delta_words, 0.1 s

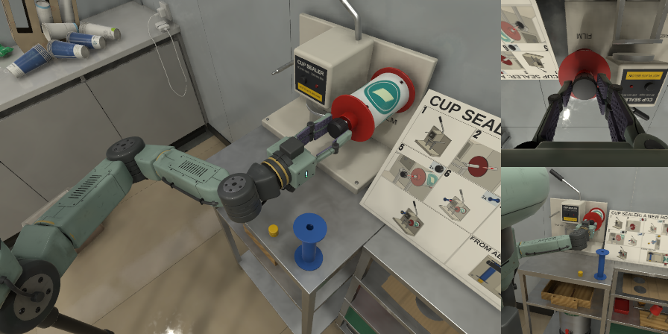R 118 432 449, 79 0 61, -61 -1 79, 42. Base. Camera 1446, -10 75 65, 99 13 0

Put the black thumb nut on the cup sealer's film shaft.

R right 4 away 4 tipaway 0 close 6 B500500500
